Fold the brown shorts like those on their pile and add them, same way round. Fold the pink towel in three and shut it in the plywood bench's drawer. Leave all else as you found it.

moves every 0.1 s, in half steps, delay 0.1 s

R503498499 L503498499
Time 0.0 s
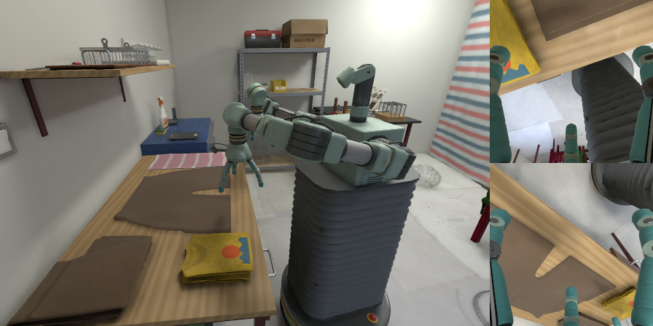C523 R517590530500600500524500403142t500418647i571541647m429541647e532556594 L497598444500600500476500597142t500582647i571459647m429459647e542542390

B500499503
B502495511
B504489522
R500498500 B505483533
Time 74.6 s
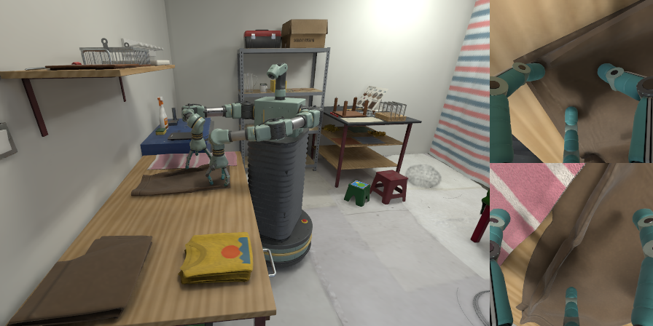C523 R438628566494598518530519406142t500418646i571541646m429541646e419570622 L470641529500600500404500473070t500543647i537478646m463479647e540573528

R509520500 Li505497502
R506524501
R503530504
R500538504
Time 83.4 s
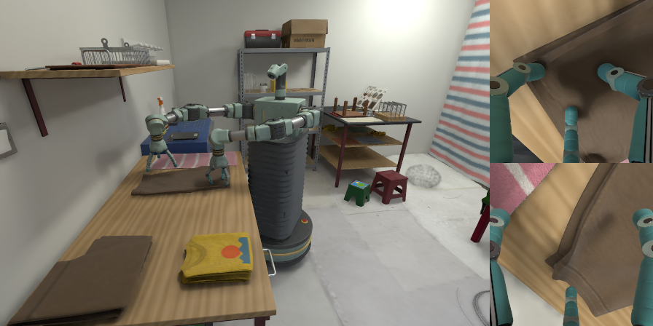C523 R386626554494599516540517410142t500418646i571541647m429541647e426567605 L470641529500600500404500473070t500543647i537478647m463478647e540573528

R488510489497498501500 Lm499500500
R489512490498498499500
R490512493498498499500 Li504496501
R492512494
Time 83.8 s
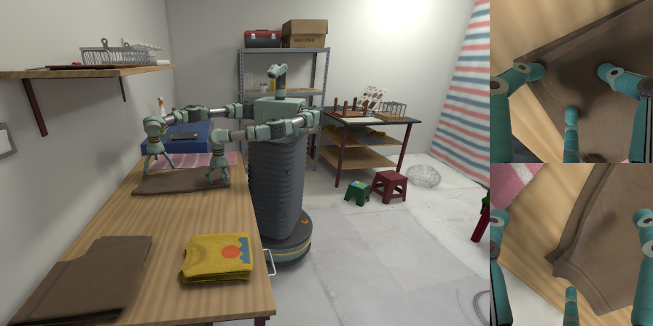C523 R383628552494599514541516410142t500418646i571541647m429541647e428569601 L470641529500600500404500473070t500543647i537478647m463478647e540573528

R496512495496498500500
R499514497 Lm499501500
R502520501
R503528504
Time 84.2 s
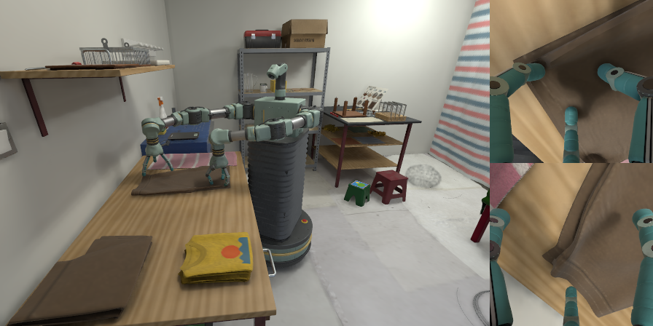C523 R382631550494599513542514410142t500418646i571541647m429541647e429570599 L470641529500600500404500473070t500543647i537478647m463479647e540573528

R505536503
R505540503
R505536503
R504528505
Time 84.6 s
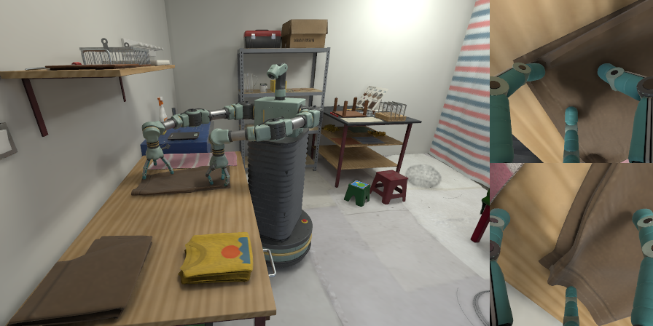C523 R382637550494599512542514410142t500418646i571541647m429541647e429574599 L470641529500600500404500473070t500543647i537478647m463479646e540573528

R502516510
R501508521
R496502534 Lm499500500
R492498545
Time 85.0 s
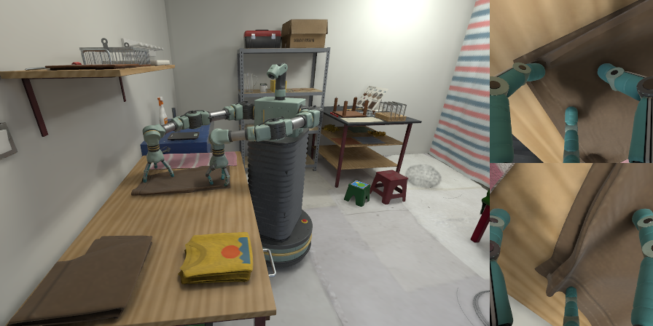C523 R381640552494599512542514410142t500418646i571541647m428541647e427575602 L470641529500600500404500473070t500543647i537479647m463479646e540573528

R489498551
R488498553
R488498553i500499500
R489498551m502499501
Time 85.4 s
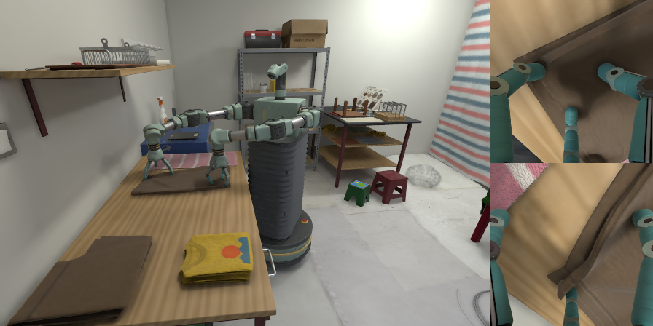C523 R379640559494599512542513410142t500418646i571542647m428542646e423575611 L470641529500600500404500473070t500543647i537479647m463478646e540573528

R491496543m502498501
R496492534
R497478523 Lt500499500
R501462516 Lt500499500
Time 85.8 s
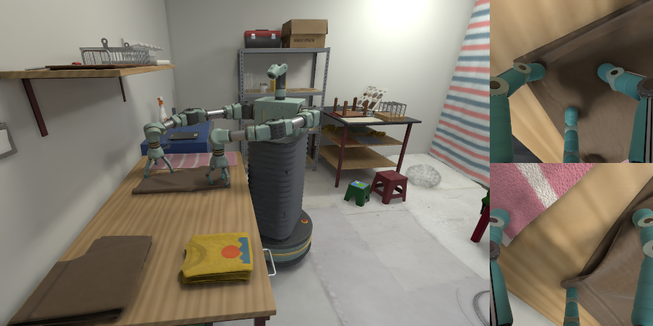C523 R377640565494599512542513410142t500418646i571541647m429541647e421574617 L470641529500600500404500473070t500543647i537478647m463478646e540573528

R502448510 Lt500501500m500500501
R503444506 Lt500501500
R503452504500502500500m500501500
R505468503
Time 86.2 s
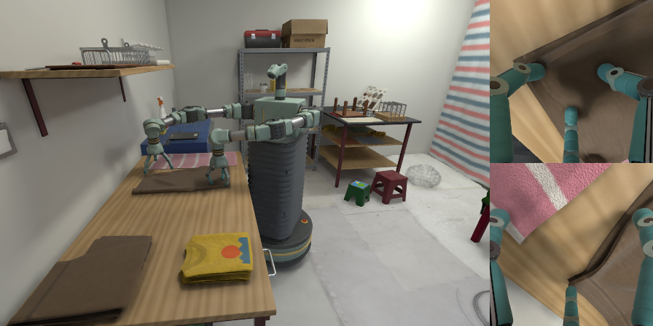C523 R377633567494599512542514410142t500418646i571541647m430540647e421570618 L470641529500600500404500473070t500543647i537478647m463478647e540573528

R510482503500504500500 Lm499501500
R514492503 Li504497500
R521494504500506500500
R528496503
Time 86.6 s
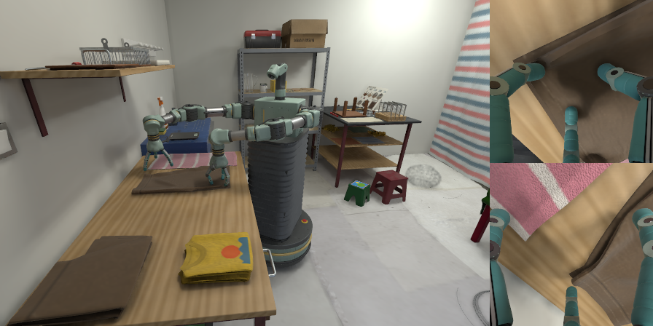C523 R378630567494599512540514409142t500418646i571541647m429541647e420569620 L470641529500600500404500473070t500543647i537478646m463479647e540573528

R532496503500506500500
R538496504
R545496505500506500500
R549496505500506500500
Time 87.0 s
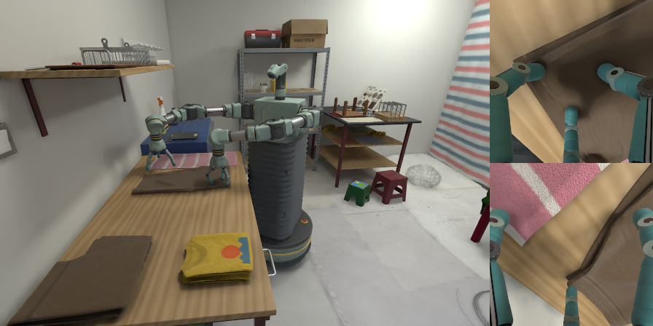C523 R382630568494599512537514408142t500418646i571541647m429541647e419569623 L470641529500600500404500473070t500543647i537479646m463479647e540573528

R555496506500506500500 Li504497501
R558498506500506500500
R563498506
R562498507501506498500
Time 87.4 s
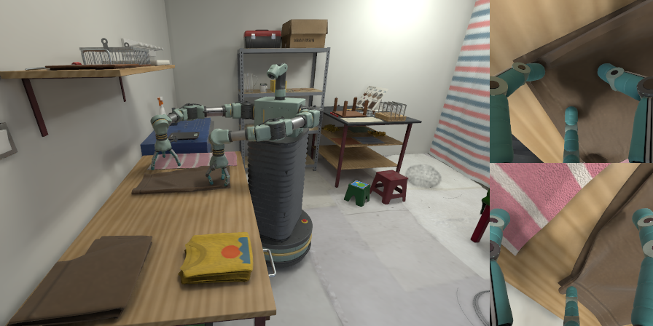C523 R390630568495599513535514407142t500418646i571541647m429541647e418569628 L470641529500600500404500473070t500543647i537479646m463479647e540573528

R548496507
R529496504
R514496503500500500500 Li504496502
hold
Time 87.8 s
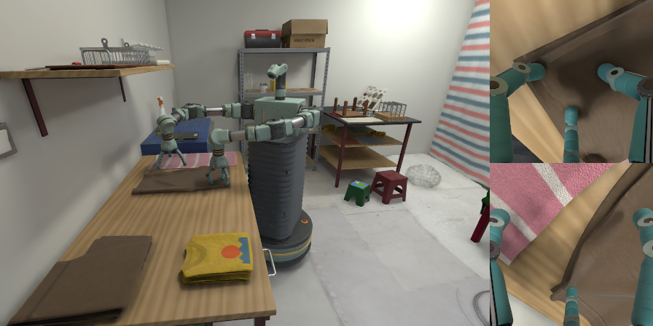C523 R397630569495599513533514407142t500418646i571541647m429541647e418570630 L470641529500600500404500473070t500543647i537479646m463479647e540573528

Lm499500501
hold
R506498501 Li504496501
R524498501500502500500 Lm499500500
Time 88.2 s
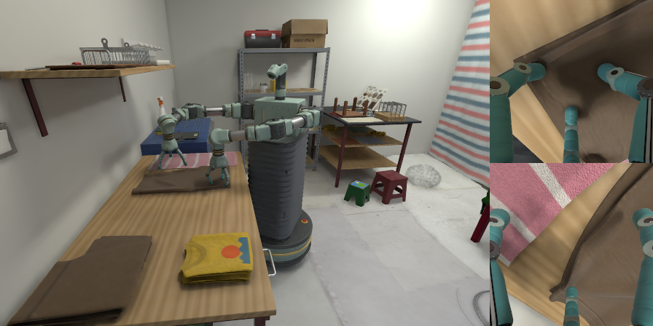C523 R397630569495599513533514407142t500418646i571541647m429541647e418570630 L470641529500600500404500473070t500543647i537479647m463479647e540573528

R546498504500504500500
R563496506
R572496509500506500500
R577498509500506500500
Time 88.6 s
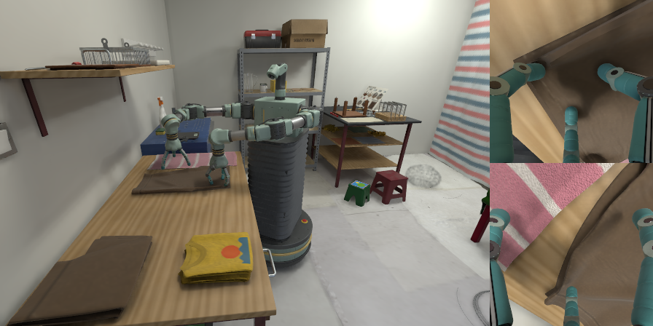C523 R405630570495599513531514406142t500418646i571541647m429541647e418570632 L470641529500600500404500473070t500543647i537479647m463478647e540573528

R577498509500506500500e500502509
R577498509500506500500e499502506
R578496507
R578496507501506498500
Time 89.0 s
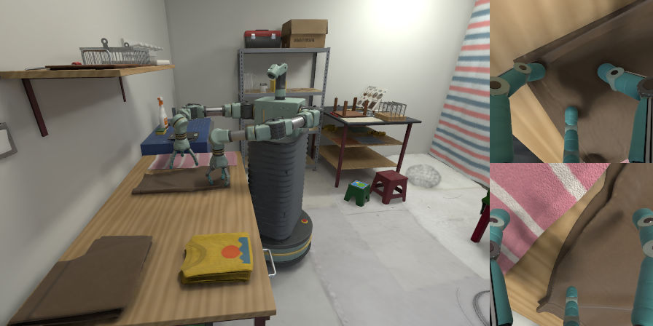C523 R417630571495599513528514405142t500418646i571541647m429541647e417570634 L470641529500600500404500473070t500543647i537479647m463478647e540573528

R577496509 Li504496500
R575498508500506500500 Lt500500501
R574498509
R572498509500506500500
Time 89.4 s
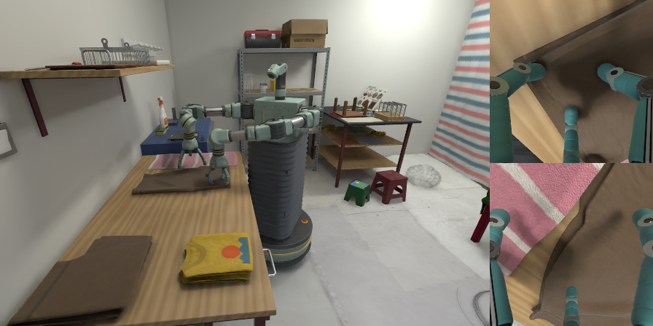C523 R428630572496599513525514404142t500418646i571541647m429541647e417571633 L470641529500600500404500473070t500543647i537478646m463478647e540573528

R569496507 Lm499500500
R564498507501506498500
R563498506 Lt500500499i504496501
R558498506500506500500
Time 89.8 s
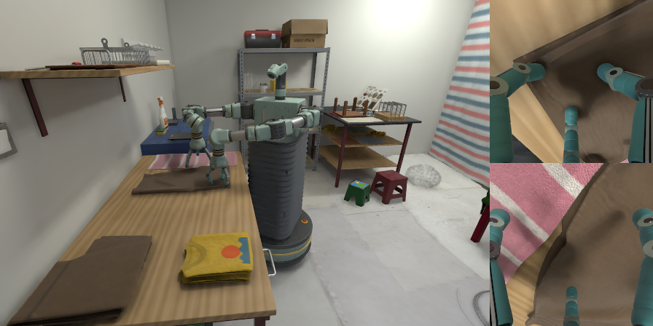C523 R438630573496599513523514404142t500418646i571541647m429541647e418573631 L470641529500600500404500473070t500543647i537478646m463478647e540573528

R555498506
R551496506500506500500
R547496504
R543496504500504500500 Lt500501500
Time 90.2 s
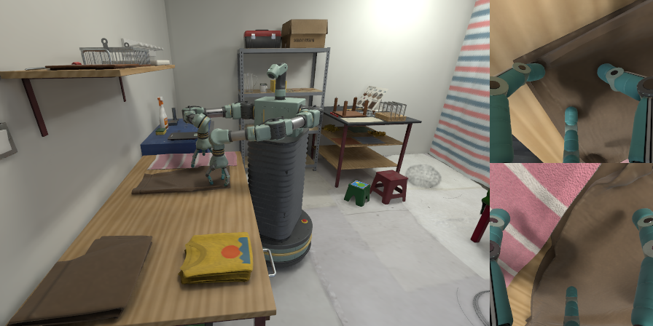C523 R446630574497599513520514403142t500418646i571541647m429541647e418574629 L470641529500600500404500473070t500543646i537478646m463478646e540573528

R538498504500504500500
R532498503500504500500
R528498503500506500500
R523498503
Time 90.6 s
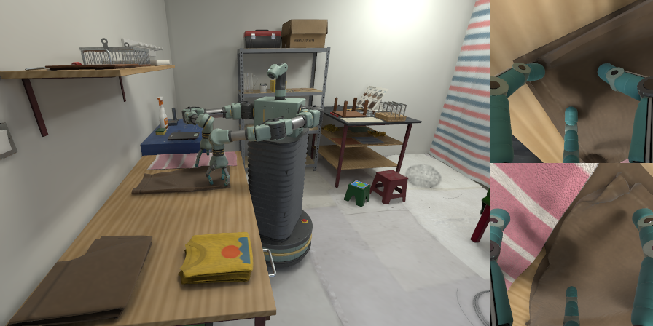C523 R451630574497599513518514403142t500418646i571541647m429541647e418575627 L470641529500600500404500473070t500543646i537478646m463478646e540573528

R519498503500504500500
R512498502500504500500
R509502500
R506512501 Li505497501
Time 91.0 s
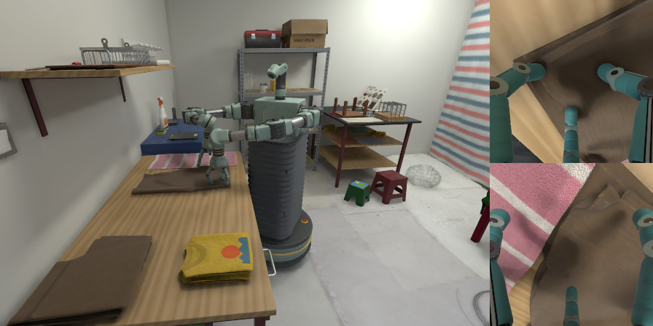C523 R453630574497599514516514402142t500418646i571541647m429541647e419576626 L470641529500600500404500473070t500543646i537478646m463478646e540573528

R504526500
R502538501 Lt500500501m500501500
R502544501
R502542501
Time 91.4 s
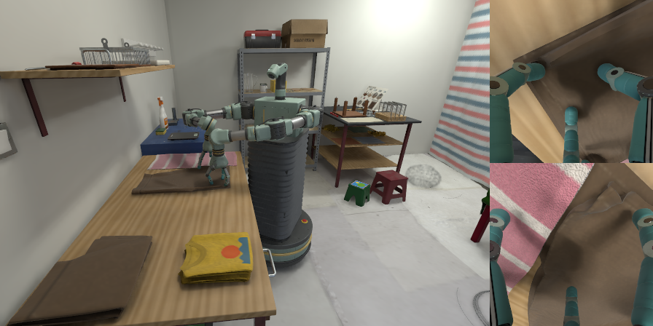C523 R453635574497599514515514402142t500418646i571541647m429541647e419579626 L470641529500600500404500473070t500543647i537479646m463479646e540573528

R502534501 Li504496501
R502520505
R502508513
R501502523
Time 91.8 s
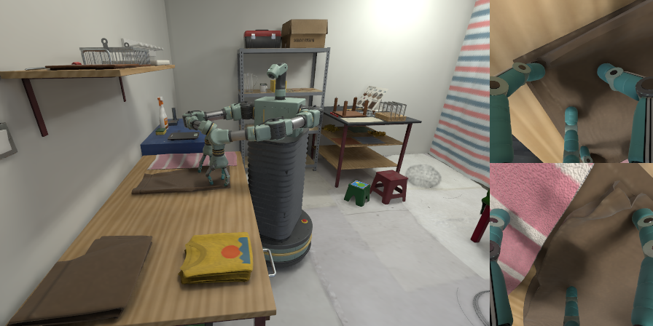C523 R453640575497599514515514402142t500418646i571541647m429541647e419581627 L470641529500600500404500473070t500543647i537479646m463479646e540573528

R500500534 Lt500501499
R499498540m500499500
R500498543 Lm499500501
R501498541
